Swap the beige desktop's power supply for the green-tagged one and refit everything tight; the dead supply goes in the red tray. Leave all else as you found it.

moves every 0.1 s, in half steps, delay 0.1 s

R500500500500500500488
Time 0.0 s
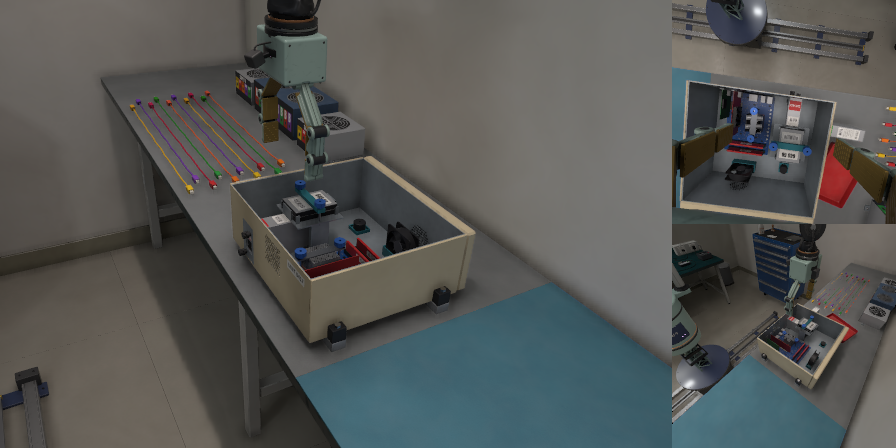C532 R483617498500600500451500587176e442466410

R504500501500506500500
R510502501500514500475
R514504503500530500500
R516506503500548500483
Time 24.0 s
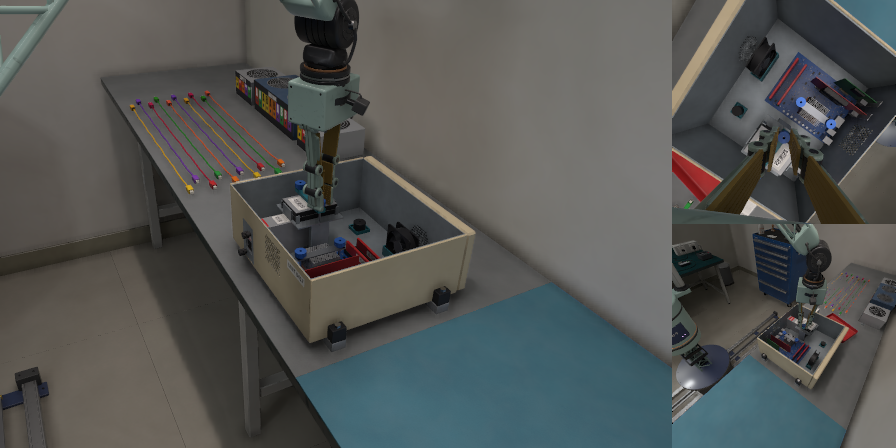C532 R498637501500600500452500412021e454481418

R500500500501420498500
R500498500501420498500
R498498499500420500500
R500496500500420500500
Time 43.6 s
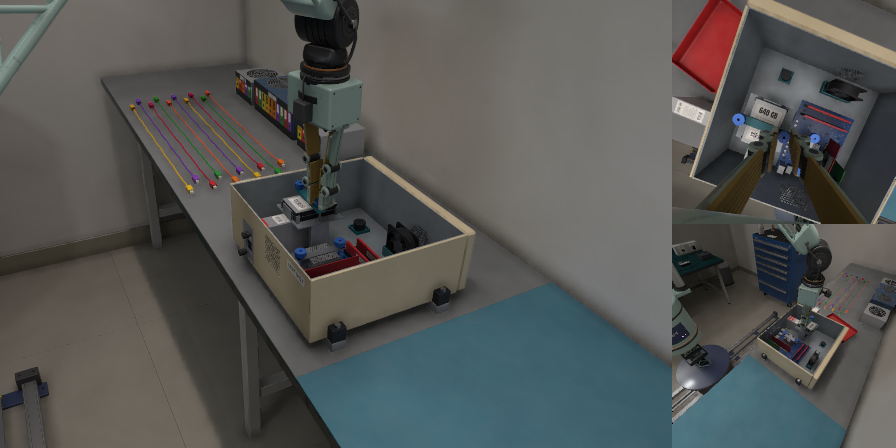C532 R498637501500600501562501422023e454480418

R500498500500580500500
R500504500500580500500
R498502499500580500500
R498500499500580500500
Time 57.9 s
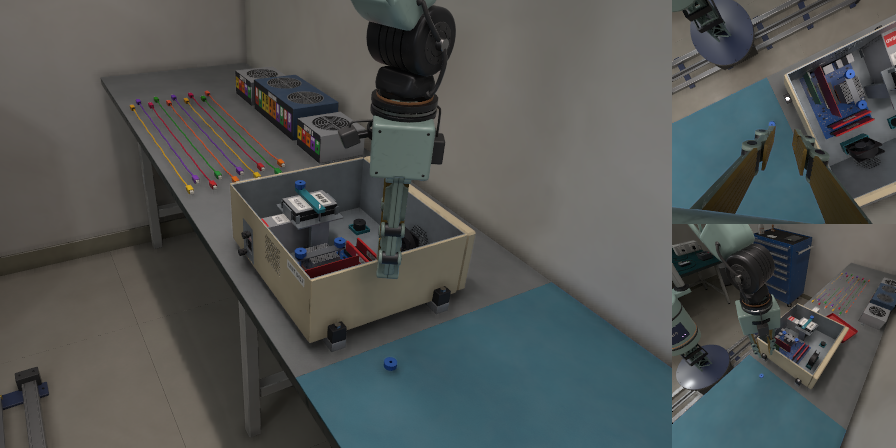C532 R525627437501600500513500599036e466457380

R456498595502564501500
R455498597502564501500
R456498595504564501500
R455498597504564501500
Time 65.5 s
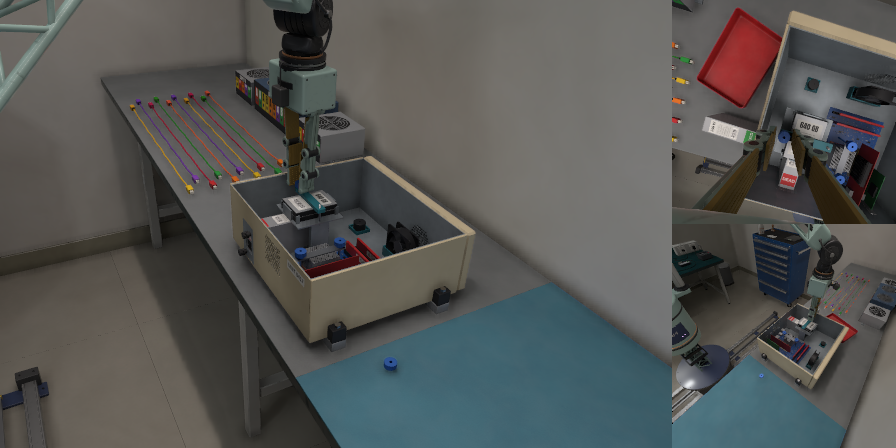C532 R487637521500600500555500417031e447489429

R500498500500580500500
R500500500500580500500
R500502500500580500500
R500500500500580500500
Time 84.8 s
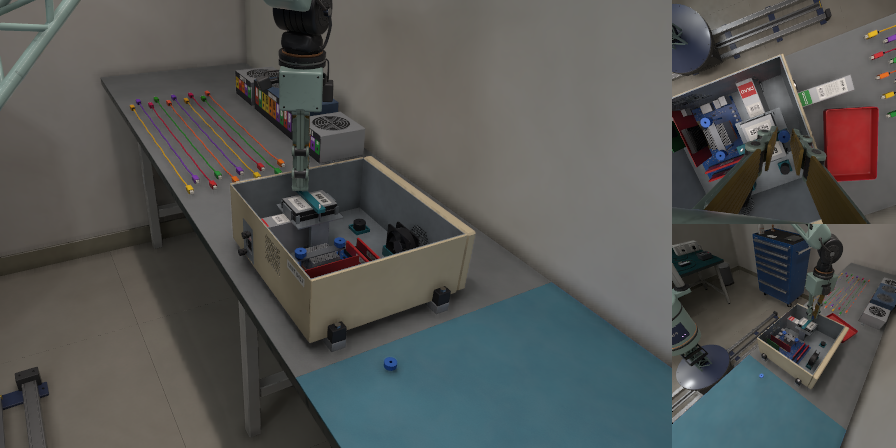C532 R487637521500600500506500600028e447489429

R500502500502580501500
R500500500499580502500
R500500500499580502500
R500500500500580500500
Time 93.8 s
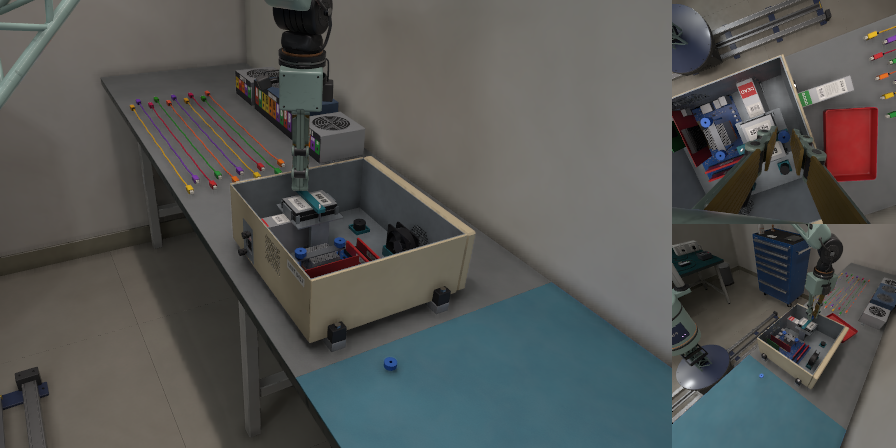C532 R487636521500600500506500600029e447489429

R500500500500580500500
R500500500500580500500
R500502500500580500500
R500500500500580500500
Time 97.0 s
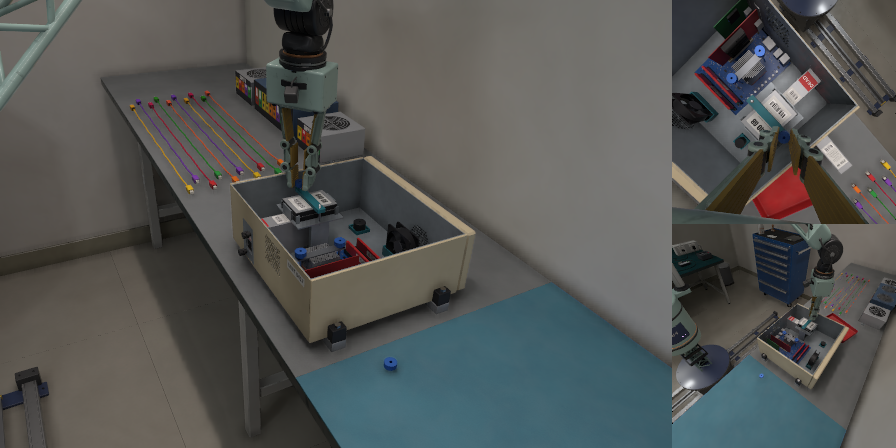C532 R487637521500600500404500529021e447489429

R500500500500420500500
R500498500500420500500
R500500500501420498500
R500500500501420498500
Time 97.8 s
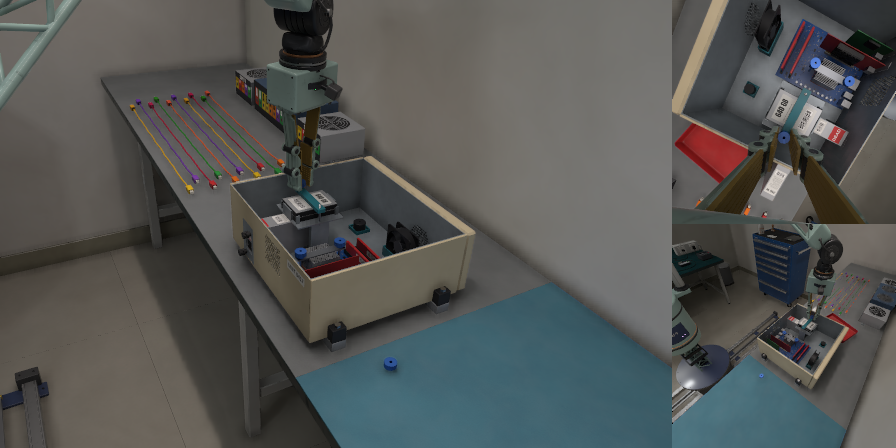C532 R487637521500600500440500420021e447489429

R500498500501420498500
R500500500501420498500
R500498500500420500500
R500498500500420500500
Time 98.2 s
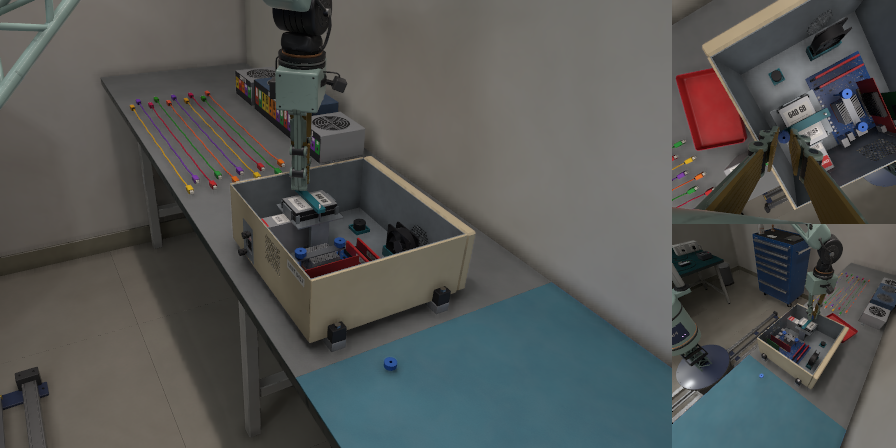C532 R487637521500600500496500400021e447489429

R500496500500420500500
R500494500500420500500
R500492500500420500500
R500490500501420498500
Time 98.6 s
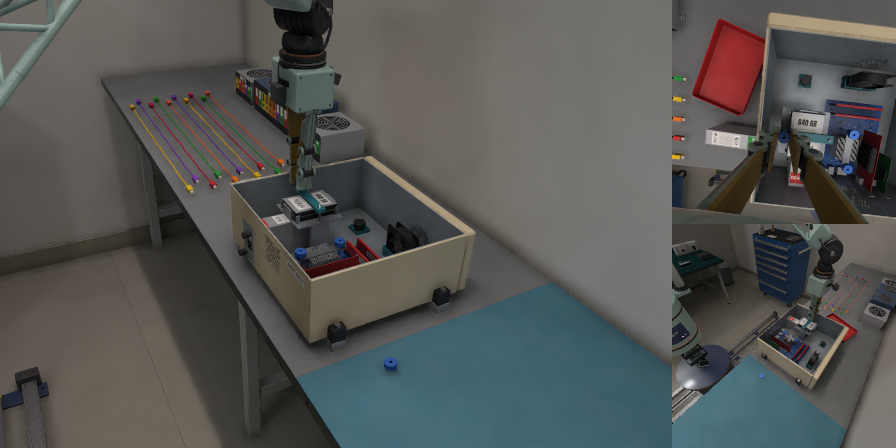C532 R487637521500600500553500415021e447489429

R500490500500442500500
R500490500500474500500
hold
hold
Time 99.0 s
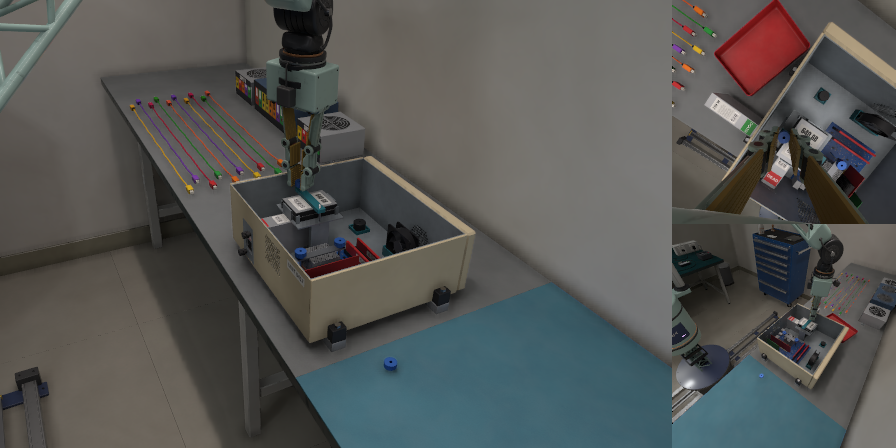C532 R487637521500600500583500444021e447489429

R500498500500500500500
hold
hold
hold
R500496500502534501510
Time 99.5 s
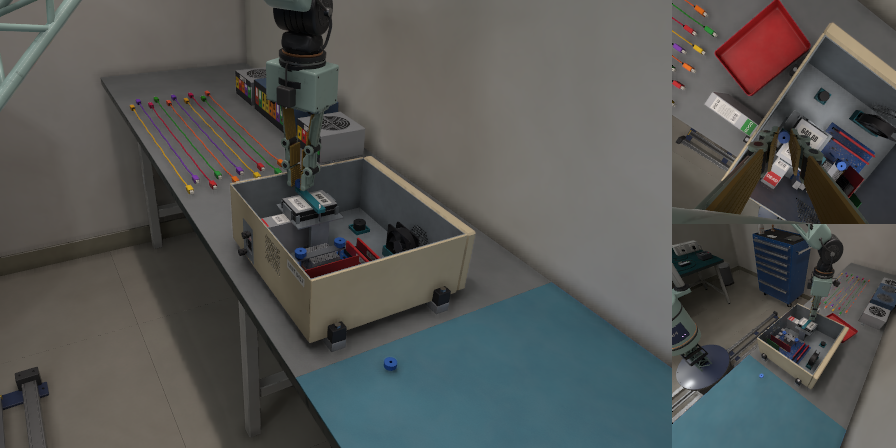C532 R487637521500600500583500445021e447489429

R500494500502568501507
R501492498500580500500
R499498497500580500500
R498502499499580502500
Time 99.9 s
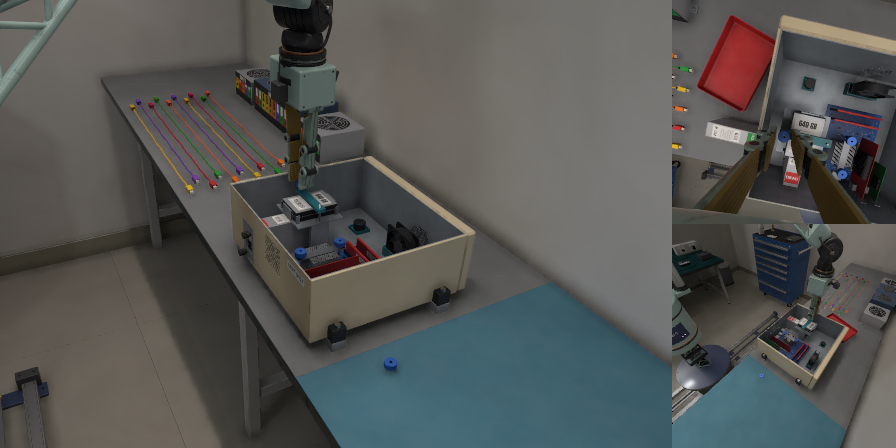C532 R487635521500600501549501413029e447488428

R500500500499580502500
R502502501500580500500
R500500500500580500500
R498500499500580500500
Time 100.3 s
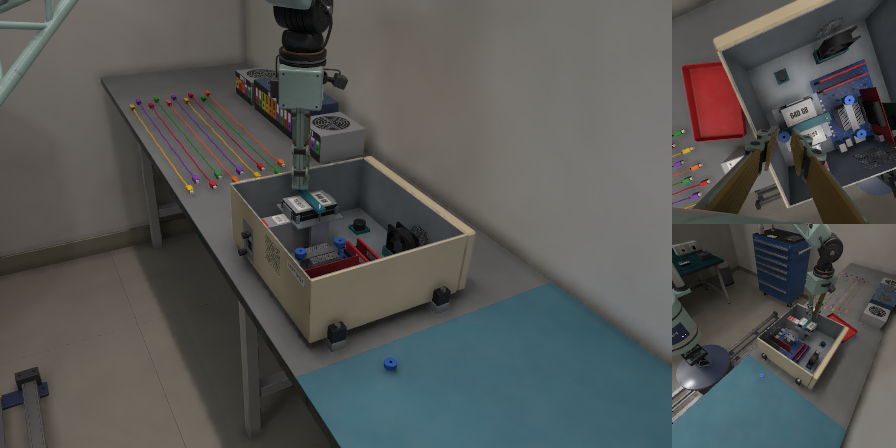C532 R487636521500600501491501400029e447488428

R500502500499580502500
R500502500499580502500
R500502500500580500500
R500500500500580500500
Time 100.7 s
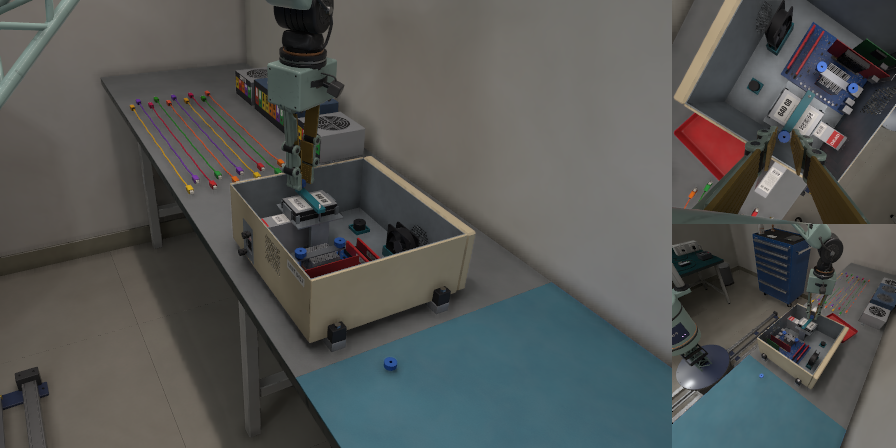C532 R487636521500600501436500424029e447489429

R500498500500580500500
R500500500499580502500
R498502499499580502500
R500500500500580500500
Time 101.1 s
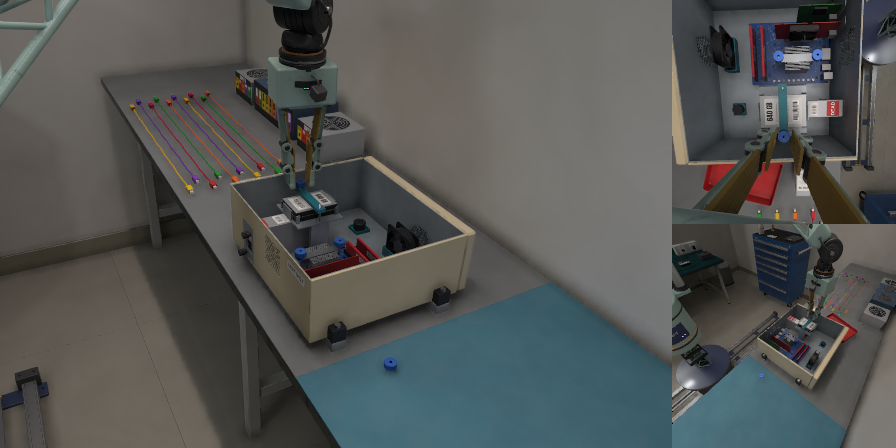C532 R487636521500600501403500474029e447488428

R500500500500580500500
R500500500500580500500
R500502500499580502500
R500502500499580502500
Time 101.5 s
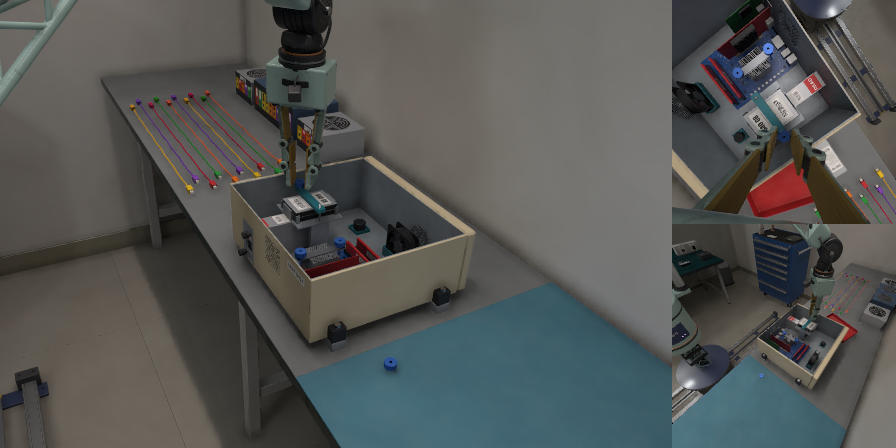C532 R487636521500600501406500534029e447488428

R501500498500580500500
R500500500500580500500
R500500500500580500500
R502500501500580500500
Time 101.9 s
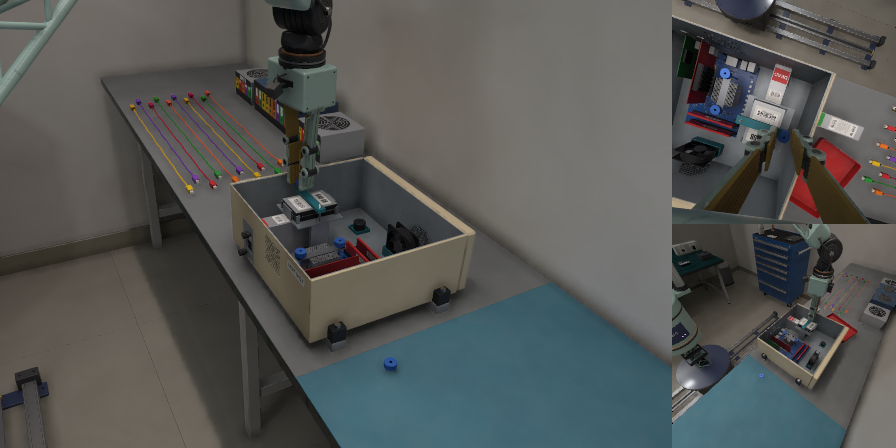C532 R487636521500600501442499581029e447488429

R500500500499580502500
R500500500499580502500
R500502500500580500500
R500500500500580500500
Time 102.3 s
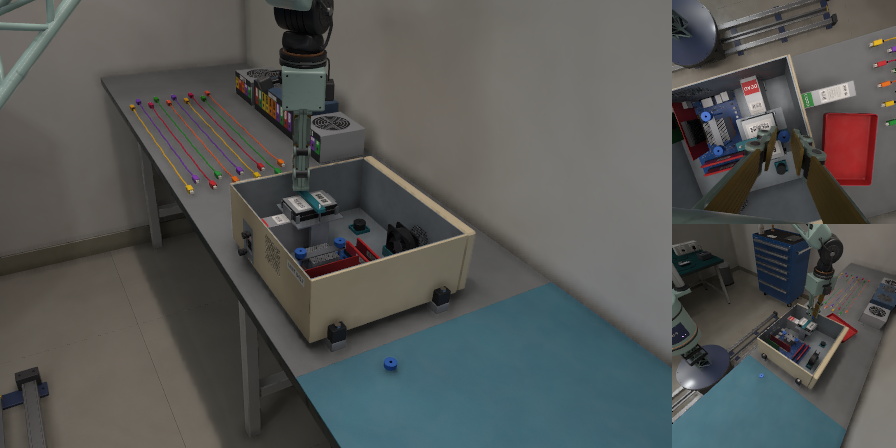C532 R487636521500600500498500600029e447489429

R500500500500580500500
R500502500500580500500
R498500499500580500500
R500498500500580500500
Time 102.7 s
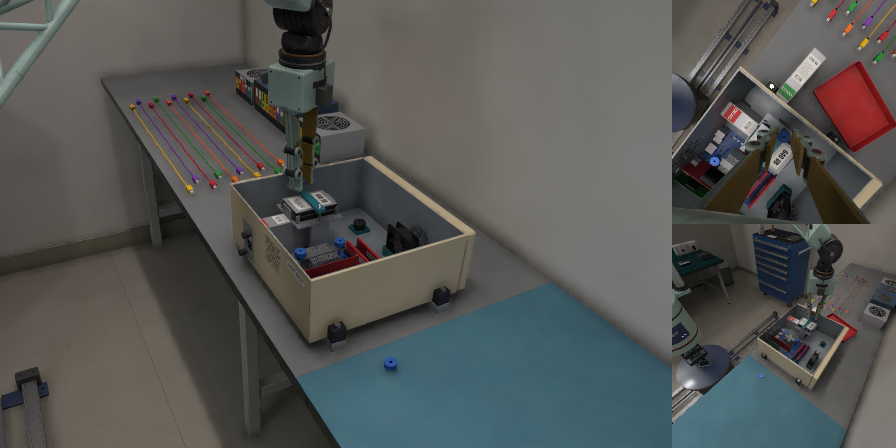C532 R487637521500600501556500583029e447489429

R500500500499580502500
R500502500499580502500
R500502500500580500500
R500500500500580500500
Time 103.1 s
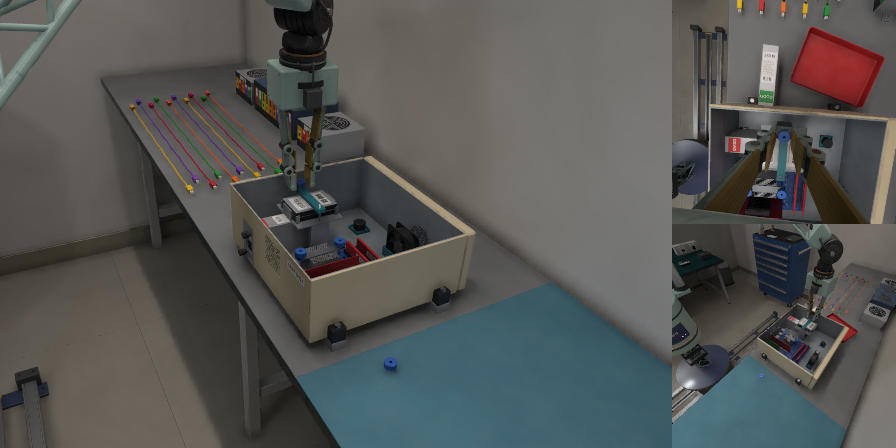C532 R487637520500600500593500536029e447489429

R500500500500580500500
R502500501500576500488
R500500500500526500500
R500500500500462500500
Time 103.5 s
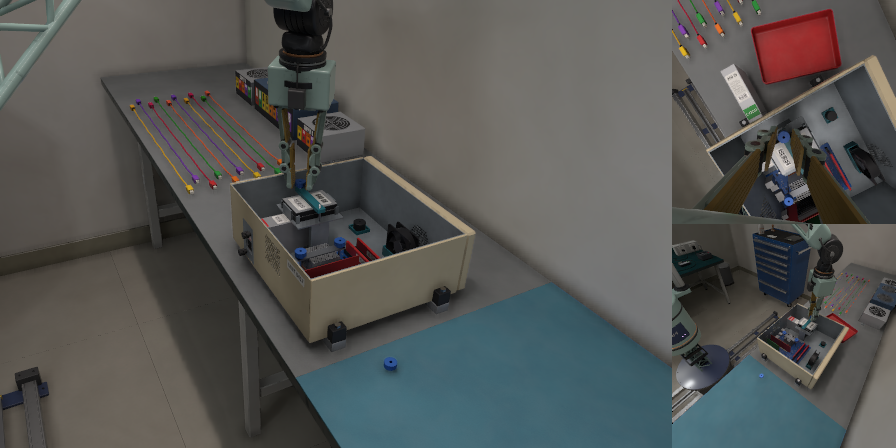C532 R487637521500600500598500483028e447489429

R500500500500426500500
R500500500500418500500
R500500500501418498500
R500500500501420498492
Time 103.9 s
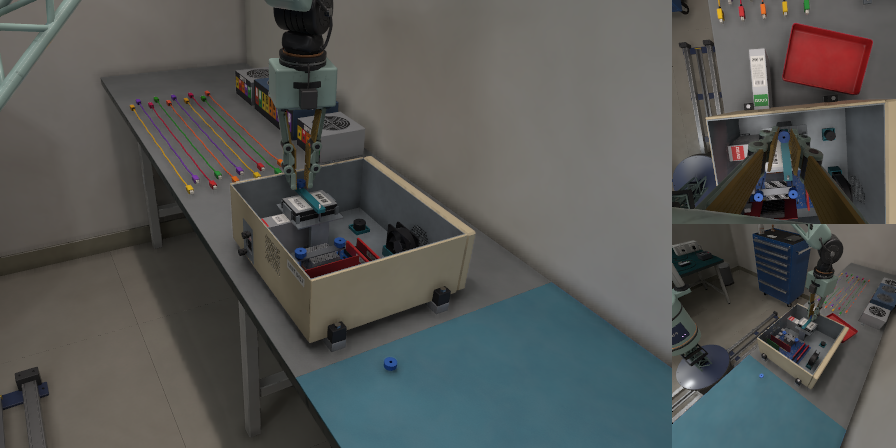C532 R487637521500600500594500534022e447489429

R500500500500420500500
R500500500500420500500
R500500500500420500500
R500500500500420500500
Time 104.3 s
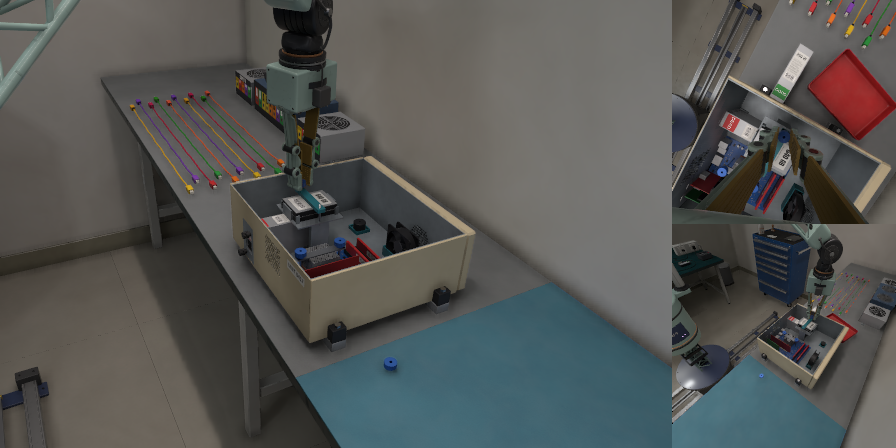C532 R487637521500600501558500582021e447489429

R500500500500420500500
R500500500501420498500
R500500500501420498500
R500500500501420498500
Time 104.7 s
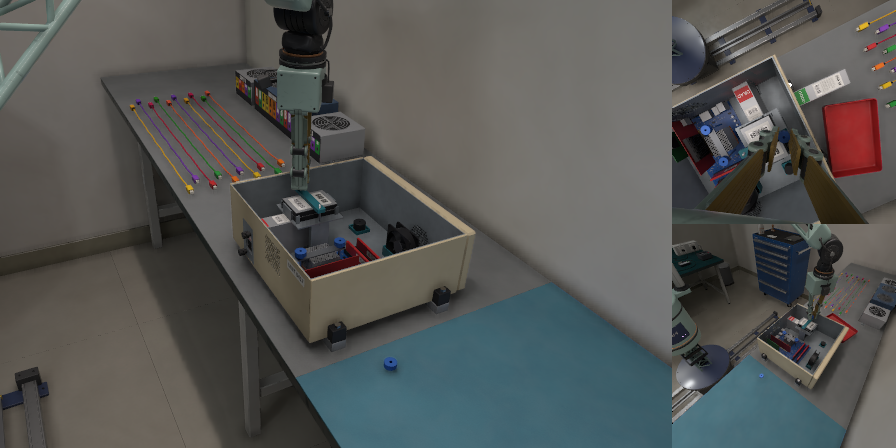C532 R487637521500600501501499600021e447489429

R500500500500420500500
R500500500500420500500
R500500500500420500500
R500500500500420500500
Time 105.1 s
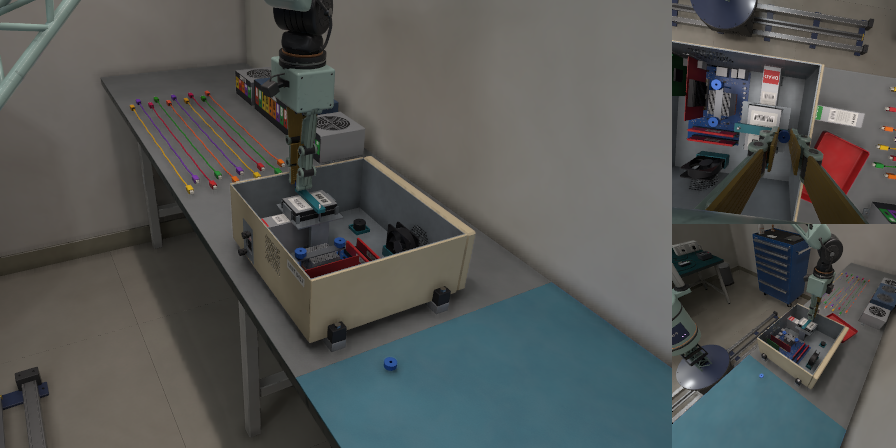C532 R487637521500600500444500583021e447489429

R500500500500420500500
R500500500501420498500
R500500500501420498500
R500500500500420500500
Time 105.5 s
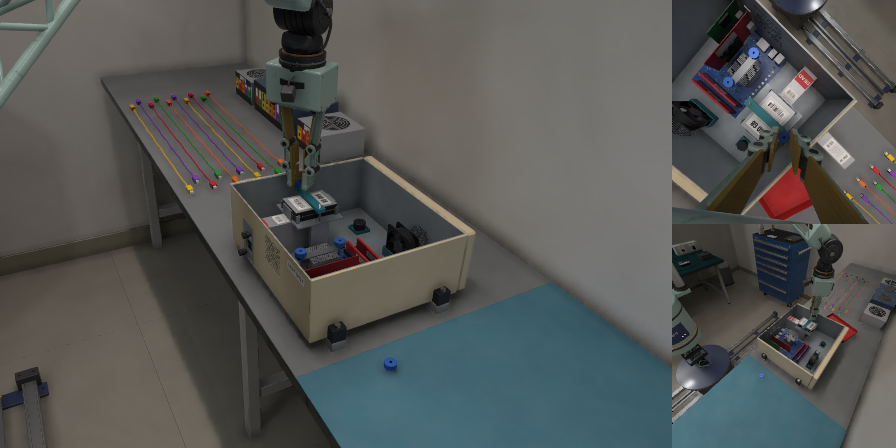C532 R487637521500600501407500536021e447489429

R500500500500420500500
R500500500501420498500
R500500500501420498500
R500500500500420500500
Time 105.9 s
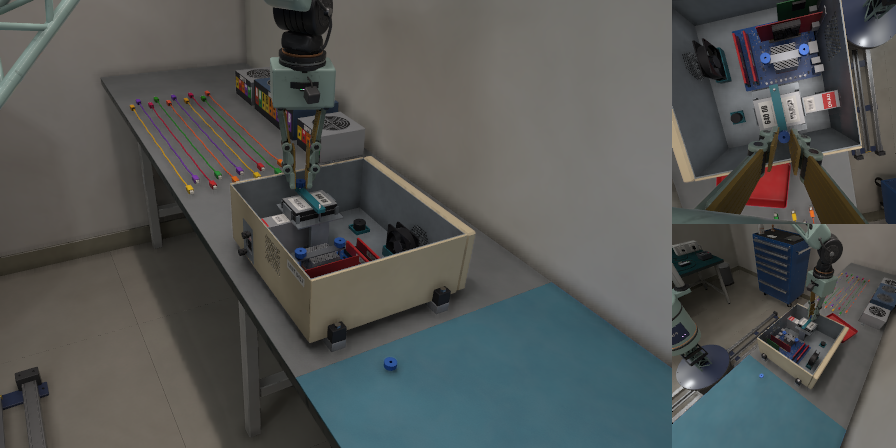C532 R487636521500600501403500476021e447489429

R500500500500420500500
R500500500500420500500
R500500500500420500500
R500500500500420500500
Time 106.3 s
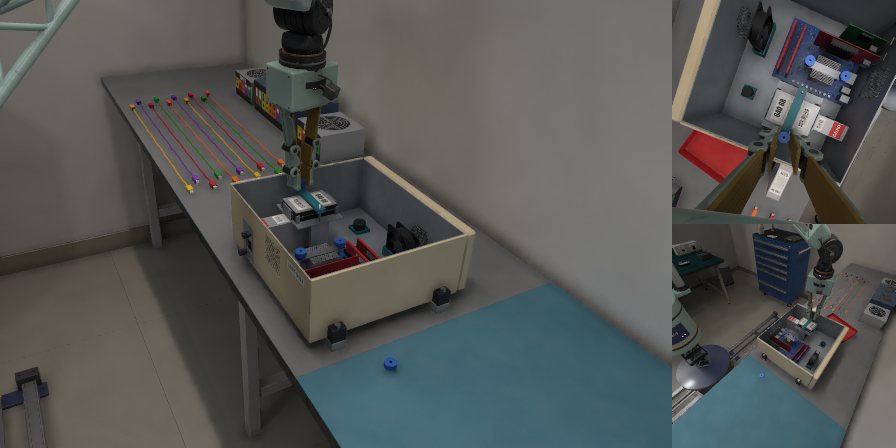C532 R487636521500600501434500425021e447489429

R500500500501420498500
R500500500501420498500
R500500500500420500500
R500500500500420500500
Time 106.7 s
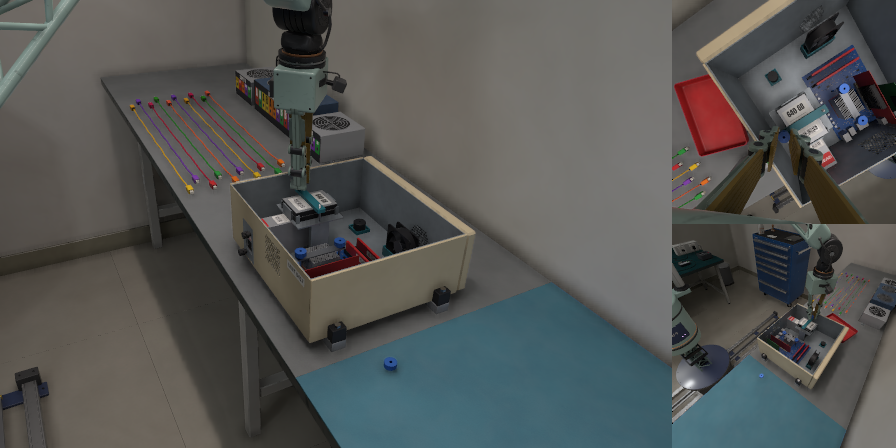C532 R487636521500600501488501401021e447489429

R500498500500420500500
R500496500500420500500
R500496500500420500500
R500496500500420500500
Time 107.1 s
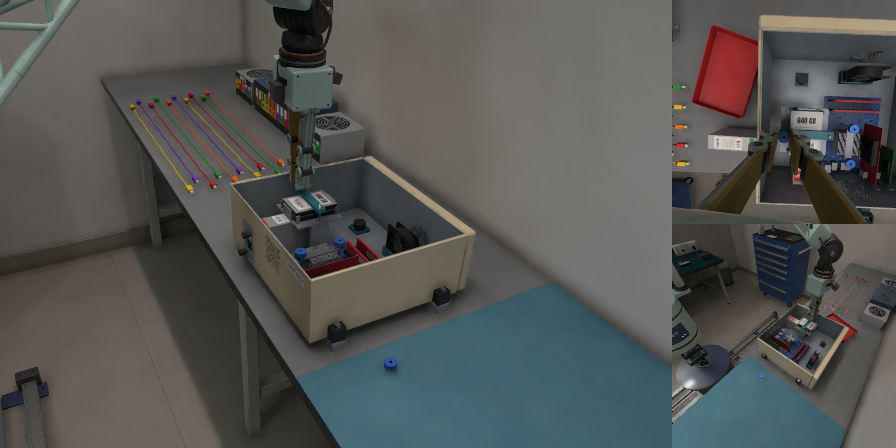C532 R487636521500600500547500412021e447489429

R500496500501420498500
R500498500501442498500
R500498500500474500500
hold
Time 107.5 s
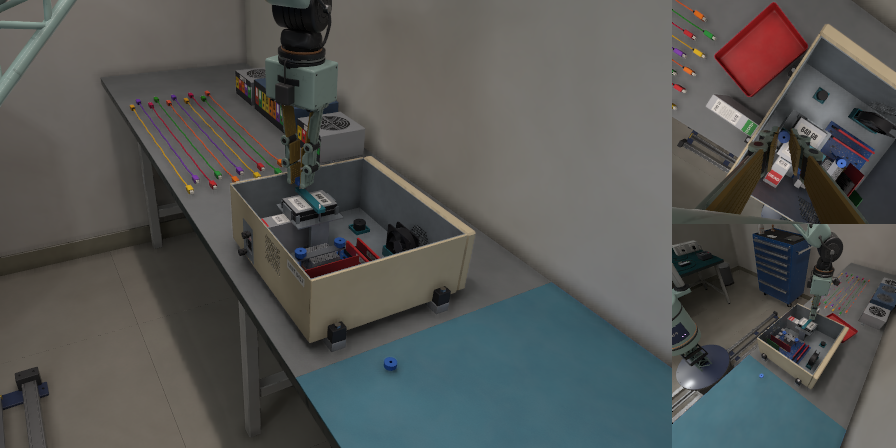C532 R487635521500600501583500444021e447488428

hold
R500498500
R500488500
R501474498
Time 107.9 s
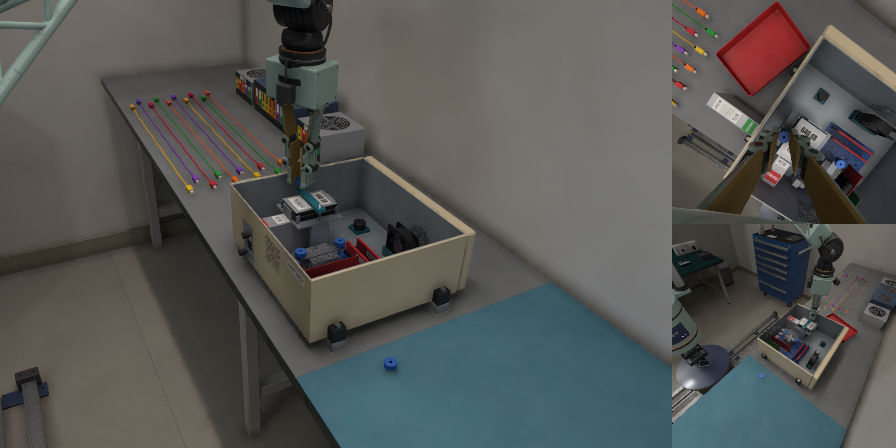C532 R487635521500600500583500444021e447488428

R505462491500502500500
R514462479500504500500
R530476456499508502500
R547492432499514502500
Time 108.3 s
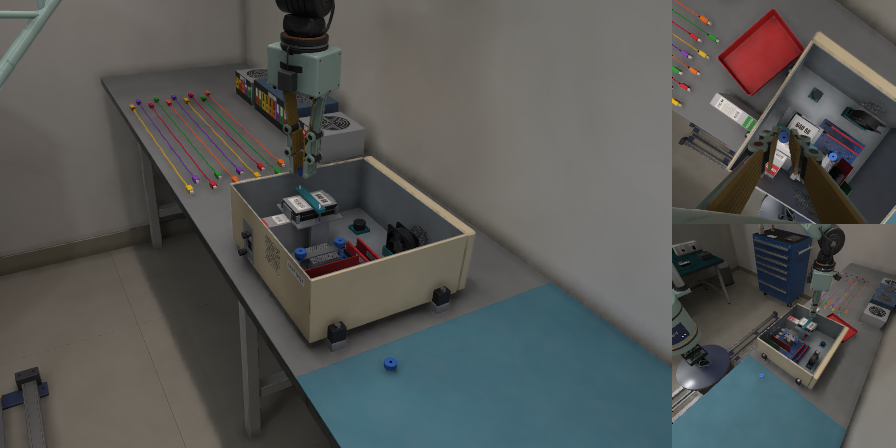C532 R489628517500600501582500443021e446484425

R559500417499522502500
R562498407498530499500
R563498406498536499500
R562500407496540499500
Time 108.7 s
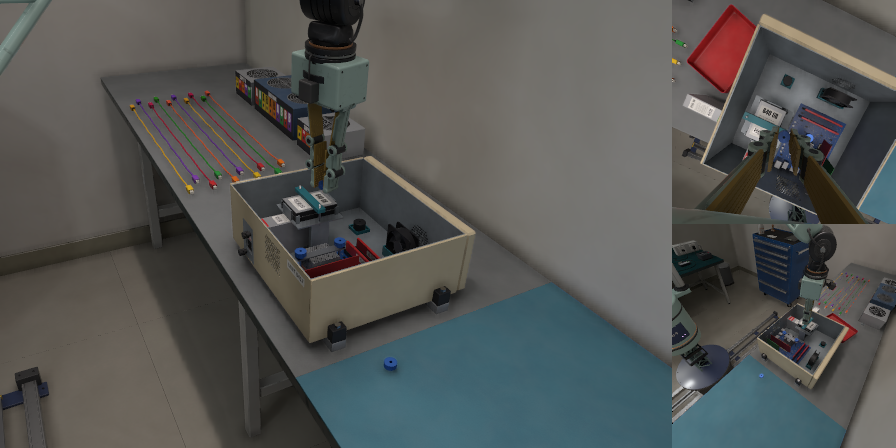C532 R501627499500600502570502428021e453476415

R563500406496540501500
R565500406496540501500
R565500406496540499500
R564502408496540499500
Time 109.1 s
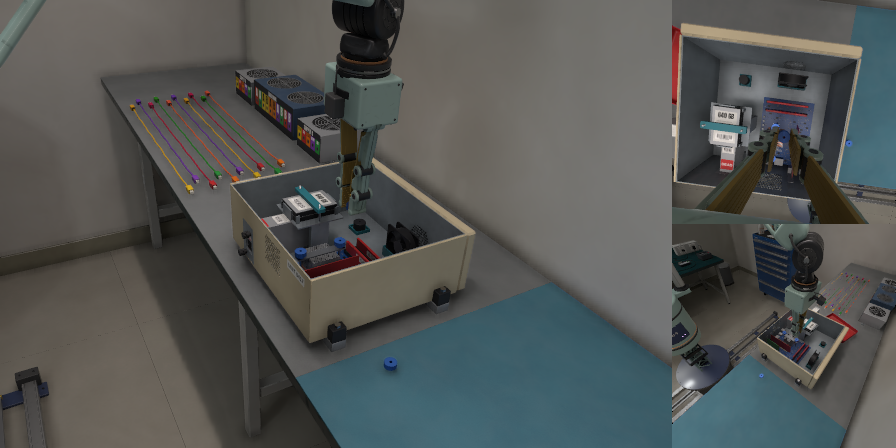C532 R515627479499600502545502411021e461470403

R563500406496540499500
R563500406496540499500
R562500407498540499500
R564502408498540499500
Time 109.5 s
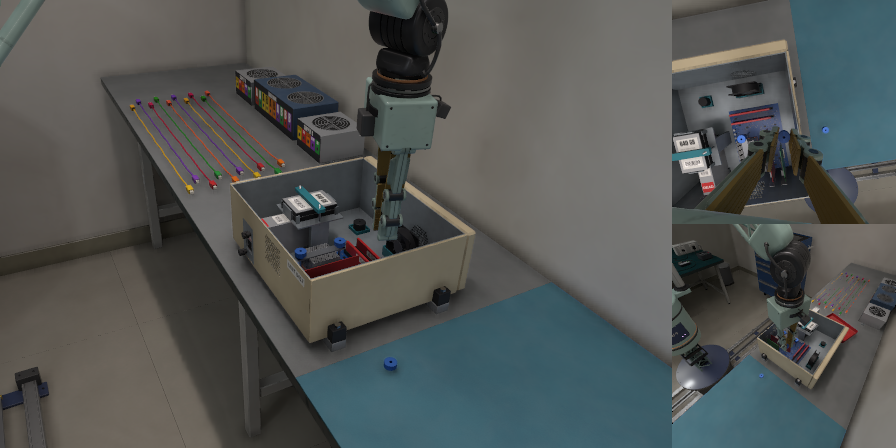C532 R529628458500600502516502401021e468466392

R564512408496544499500
R558530412496548499500
R548560430496552499500
R536584447496552499500
